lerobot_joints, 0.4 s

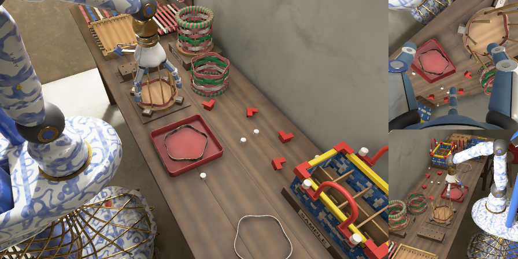R joints -10 0 -2 120 0 60 -20, 392 46 190, -1 1 -100, 89 46 0, 142, tips 0 -82 146, 67 38 147, -67 39 147. Torso joints 476. Base. Camera 195 -593 757, 29 56 -77, 88 -48 -1
{"j1.pos": -9.8, "j2.pos": 0.3, "j3.pos": -2.1, "j4.pos": 119.8, "j5.pos": 0.4, "j6.pos": 60.1, "j7.pos": -20.1, "grip.pos": 100, "thumb_x.pos": 0.0, "thumb_y.pos": -82.0, "thumb_z.pos": 145.6, "index_x.pos": 67.0, "index_y.pos": 38.4, "index_z.pos": 147.5, "middle_x.pos": -67.2, "middle_y.pos": 38.5, "middle_z.pos": 147.2, "t1.pos": 475.7, "forward.pos": 0.0, "left.pos": 0.0, "turn_left.pos": 0.0}

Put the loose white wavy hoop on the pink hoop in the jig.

{"j1.pos": -0.9, "j2.pos": 2.0, "j3.pos": -10.2, "j4.pos": 118.0, "j5.pos": 0.0, "j6.pos": 60.6, "j7.pos": -43.5, "grip.pos": 100, "thumb_x.pos": 0.0, "thumb_y.pos": -97.0, "thumb_z.pos": 137.6, "index_x.pos": 82.7, "index_y.pos": 48.4, "index_z.pos": 138.1, "middle_x.pos": -82.7, "middle_y.pos": 47.8, "middle_z.pos": 138.0, "t1.pos": 475.8, "forward.pos": -0.2, "left.pos": 0.0, "turn_left.pos": 0.0}
